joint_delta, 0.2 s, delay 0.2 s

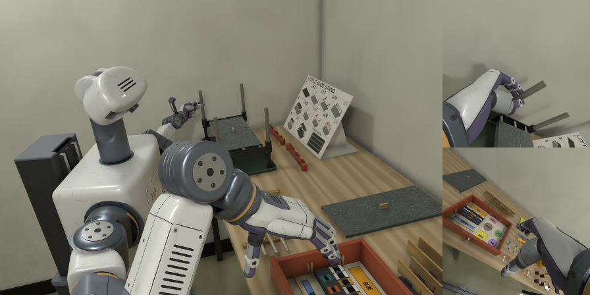R joints 81 72 -27 119 -85 103 -152, 411 -325 1184, 5 3 -100, 95 29 6, 96, tips 15 -12 123, 21 106 124, 4 106 125, -13 107 122, -28 104 102. L joints 142 136 -96 66 -115 15 -109, 118 971 1007, 86 52 0, 52 -86 5, 10, tips 17 -33 125, 25 -59 126, 7 -59 126, -10 -43 56, -22 -41 51. Torso joints 628. Base. Camera 379 -746 1572, -10 90 -42, 99 5 -11

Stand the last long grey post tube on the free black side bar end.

L500499502501497502502523t498512499i499487499m499487499r500501503l501501503 B500500500
